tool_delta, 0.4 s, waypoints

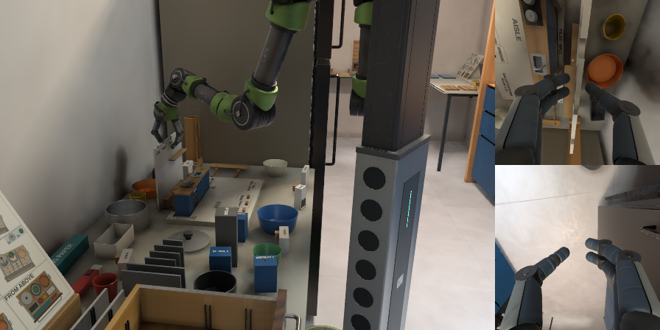R 578 490 1837, 0 100 0, -98 0 18, 23, tips 0 -21 146, 12 20 147, -12 20 147. L -285 426 1504, 0 100 0, -99 0 17, 22, tips 0 20 145, 12 -20 147, -12 -19 147. Base. Camera 640, 0 32 95, 100 0 0

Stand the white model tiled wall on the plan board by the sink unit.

R500500500500500500501t500500500i500500500m500500500 L500500502500500500489t500496500i500505500m500505500 B500500500
